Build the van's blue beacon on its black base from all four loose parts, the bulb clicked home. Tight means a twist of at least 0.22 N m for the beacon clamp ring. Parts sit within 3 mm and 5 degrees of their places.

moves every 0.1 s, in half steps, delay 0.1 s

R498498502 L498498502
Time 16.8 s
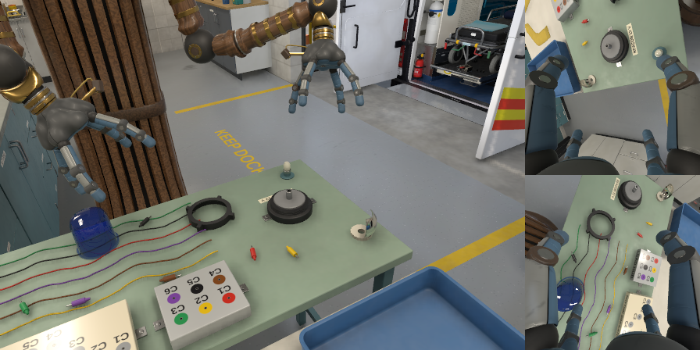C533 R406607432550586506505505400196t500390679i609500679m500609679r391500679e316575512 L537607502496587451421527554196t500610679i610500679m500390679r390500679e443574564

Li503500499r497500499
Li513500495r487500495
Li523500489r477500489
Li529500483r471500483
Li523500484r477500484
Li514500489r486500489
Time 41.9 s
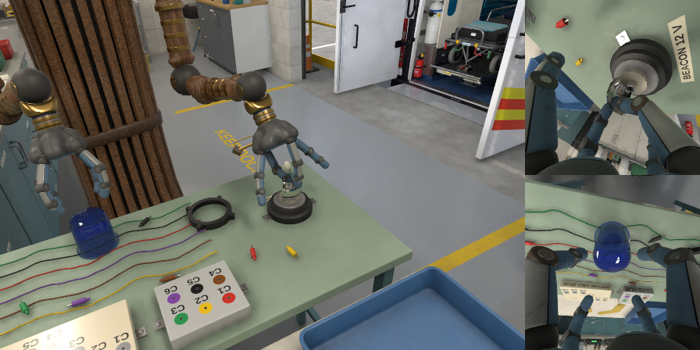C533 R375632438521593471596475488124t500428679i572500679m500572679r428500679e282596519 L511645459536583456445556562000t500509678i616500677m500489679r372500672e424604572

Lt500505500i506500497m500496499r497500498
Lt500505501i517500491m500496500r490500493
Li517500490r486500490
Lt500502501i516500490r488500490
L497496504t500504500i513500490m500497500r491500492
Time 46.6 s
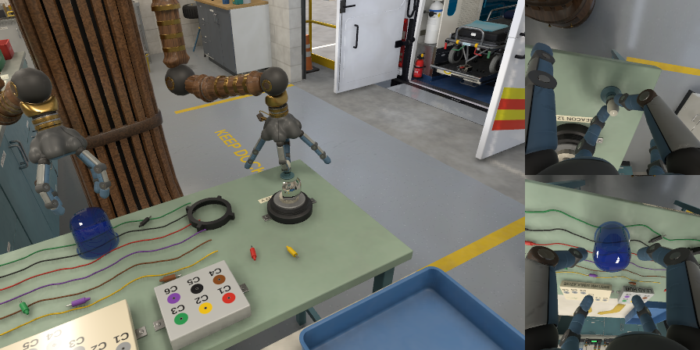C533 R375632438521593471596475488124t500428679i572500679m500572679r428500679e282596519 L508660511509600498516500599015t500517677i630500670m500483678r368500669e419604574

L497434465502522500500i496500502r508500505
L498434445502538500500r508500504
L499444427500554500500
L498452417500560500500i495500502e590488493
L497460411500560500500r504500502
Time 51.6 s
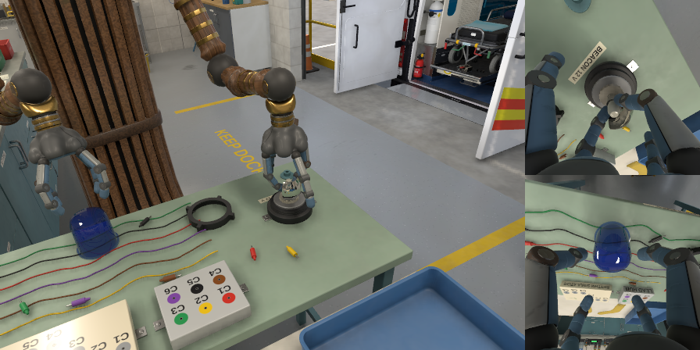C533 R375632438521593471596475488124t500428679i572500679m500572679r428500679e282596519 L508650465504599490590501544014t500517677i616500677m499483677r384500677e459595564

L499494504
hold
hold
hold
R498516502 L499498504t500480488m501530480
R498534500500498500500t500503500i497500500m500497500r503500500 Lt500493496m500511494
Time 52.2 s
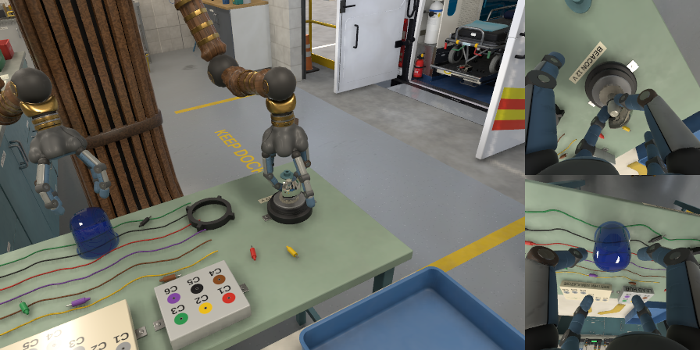C533 R375632438521593471596475488124t500428679i572500679m500572679r428500679e281596519 L508649465504599491590501545015t500517677i616500677m499483677r384500677e459595564

R498556500500496500500t500505500i495500500m500495500r505500500 Lt500501500m500499500
R500572500t500505500 L500496502t500501500
R500574502t500505500i495500500m500495500r505500500 L500480502t500502500m500499500
R500564502t500505500i495500500m500495500r505500500 L499460504t500502499m500499499
R498544502t500505500i495500500m500495500r505500500 L502440510498498498500m500499499e518492503
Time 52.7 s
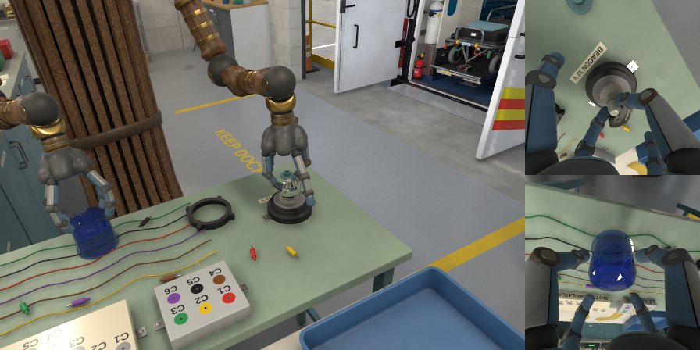C533 R376648437521594472596475490114t500433679i567500679m500567679r433500679e279594521 L508648465504599491589500545020t500520678i616500677m499480678r384500677e459595564

R497526504t500505500i495500500m500495500r505500500 L509428522499498496500t500501500i502500499m500498499r498500499e513496508
R499512504t500505500i495500500m500495500r505500500 L523432548496492487500t500502501i515500492m501496501r484500491e482510524
Rt500505500i495500500m500495500r505500500 L534446572491486478500t500502501i517500491r483500491e446526538
Rt500505500i495500500m500495500r505500500 L542460587488484474500t500502501i517500490m501497501r483500490
Rt500505500i495500500m500495500r505500500 L543470591488482474500t500502501i515500489r484500489
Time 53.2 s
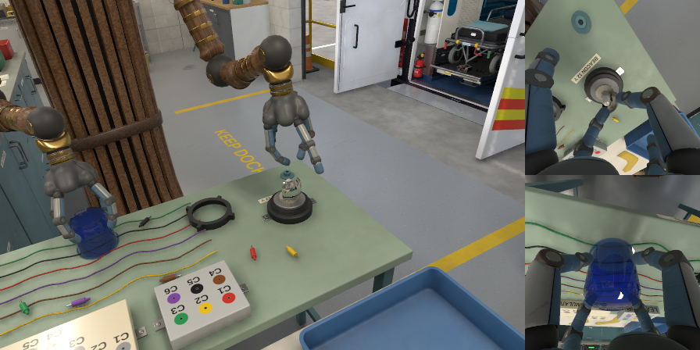C533 R376655437521594472596475490100t500441679i560500679m500560679r440500679e278594521 L513631475515598487586494550026t500522678i627500671m500477678r373500671e455598570

Rt500499500i499500500m500499500r505500500 L545476592489482476500i513500490
Rt500504499i493500498m500493498r506500498 L547482592491482480500i510500492m500499501r490500492
R500500500500498500500t500509498i486500497m500486497r513500497 L549486594494482489500
Rt500514497i480500495m500481495r518500495 L549488592494484497500i503500498r497500497
L546490584496488501500
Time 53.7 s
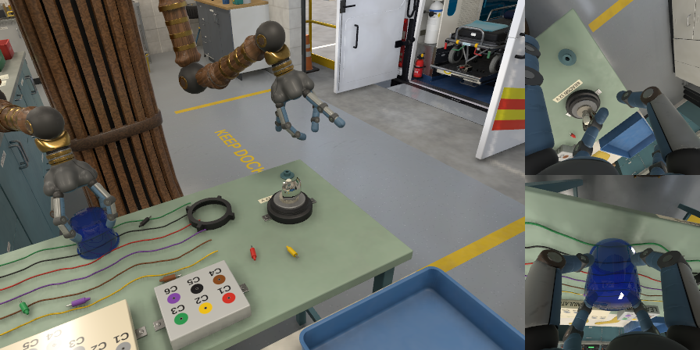C533 R375655437521593472596475490094t500443679i557500679m500557679r443500679e278594521 L526624500535592481575485564030t500524679i644500659m500475679r355500659e430603574

L538492570498492502500r499500499
Rr518500496 L525494550r496500497
L514496530
L504498513r498500498
L499498504
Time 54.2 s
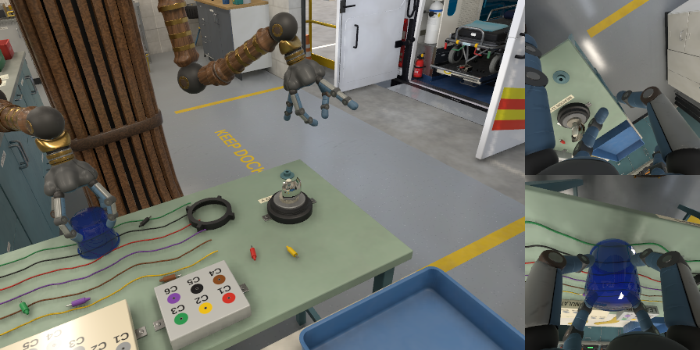C533 R376655437521594472596475490093t500444679i557500679m500556678r444500678e278594521 L535622516535592480571488569030t500524679i646500658m500475679r355500658e429604576

hold
hold
R500482502
R506464503
R531450507
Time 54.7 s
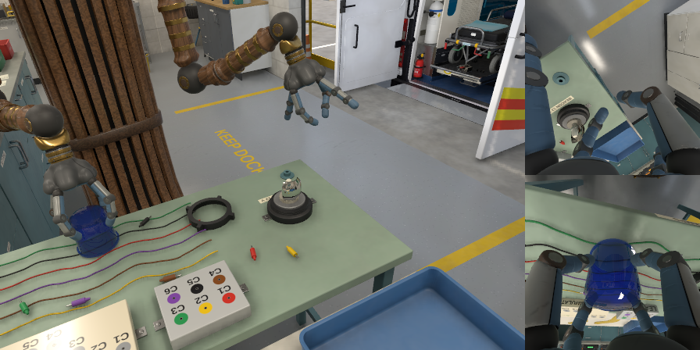C533 R376654437521594472596475490093t500444679i557500679m500556678r444500678e278594521 L535622516535592481571488569030t500524679i646500658m500475679r354500657e429604576

R559442513500496500500
R578446518500492500500 L500500502500498500500
R590454518500490500500
R594462520500486500500
R596466521500482500500
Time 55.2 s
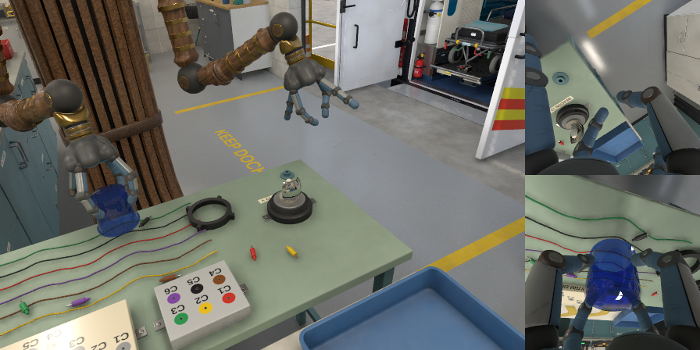C533 R395639441523593473597475497093t500444679i557500679m500556678r444500678e291599515 L536622516535592481570488570030t500524679i646500658m500475679r354500657e429604576

R596470521500482500500
R596472521500482500500
R596474521500482500500
R596474521500482500500
R598476521500482498500
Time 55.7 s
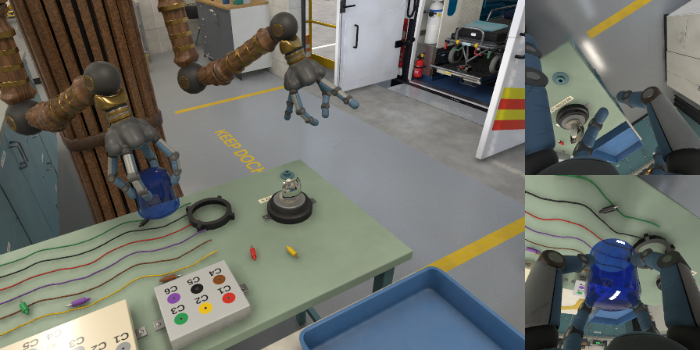C533 R422632447527594478596476513093t500444679i557500679m500556678r444500678e315604507 L536622516535592481570488570030t500524679i646500658m500475679r354500657e429604576

R598478521500482498500i482499495r517501496
R596478521500482500500
R596478521500480500500
R596480521500480498500
R596482521500482498500
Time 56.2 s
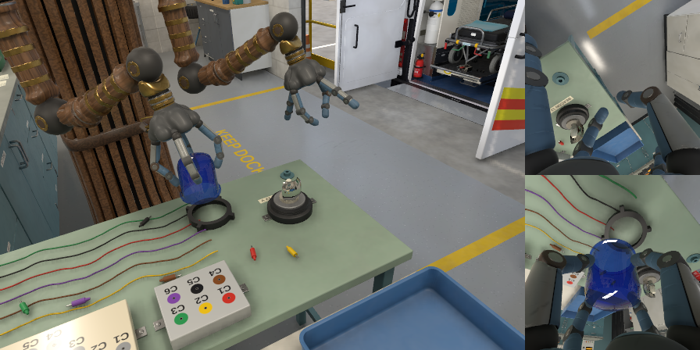C533 R451626453530594483592476531093t500444679i557500679m500556678r444500678e339603502 L536622516535592481570488570030t500524679i646500658m500475679r354500657e429604576

R598484521500482498500
R598484521500482498500e588474495
R596484521500482498500
R596486521500482498500
R596488519500484500500
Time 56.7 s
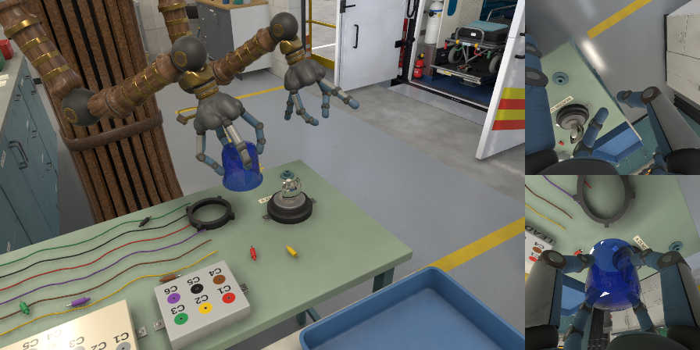C533 R479623459532594489586476546093t500444679i557500679m500556678r444500678e363596500 L536622517535592481570488570030t500524679i646500658m500475679r354500657e429604576

R596490521500488500500
R590494520500492498500
R579498516499494496500
R555504512
R533508509500500498500
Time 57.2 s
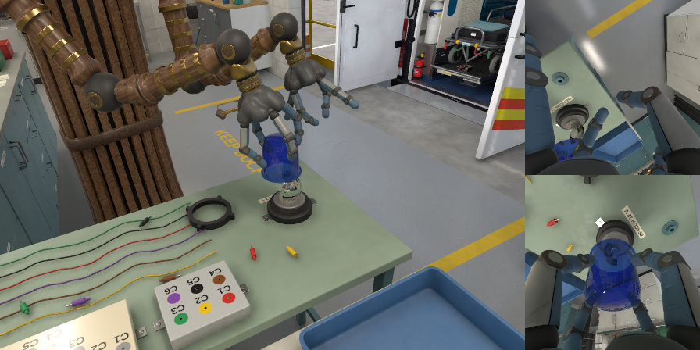C533 R504622464533594492581477554093t500444679i557500679m500556678r444500678e383586498 L536622516535592481570488570030t500524679i646500658m500475679r354500657e429604576

R512510504
R500506500
R496504499
hold
hold
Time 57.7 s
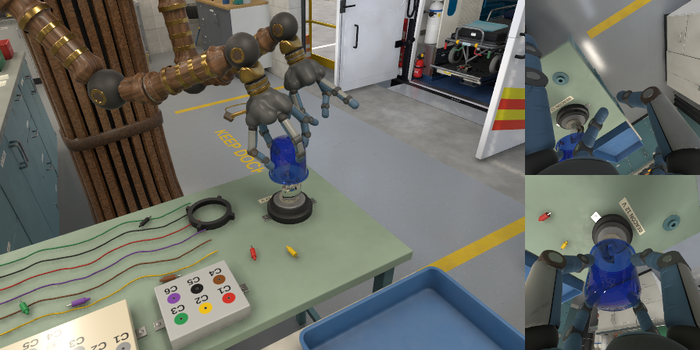C533 R507624465533594492581476554093t500444679i557500679m500556678r444500678e386584498 L536622516535592481570488570030t500524679i646500658m500475679r354500657e429604576

hold
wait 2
R494496499
hold
hold
R496496499
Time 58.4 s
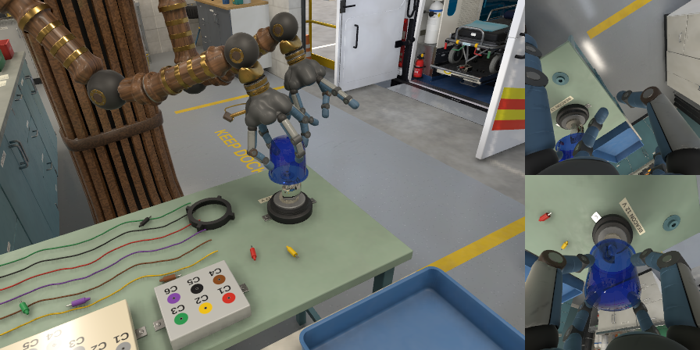C533 R507624465533594492581476554093t500444679i557500679m500556678r444500678e386584498 L536622516535592481570488570030t500524679i646500658m500475679r354500657e429604576

Rt500513496i482499495m500483496r517499496
R496500499
R498512500
R498526500
R498546502
R496560501
R496564501
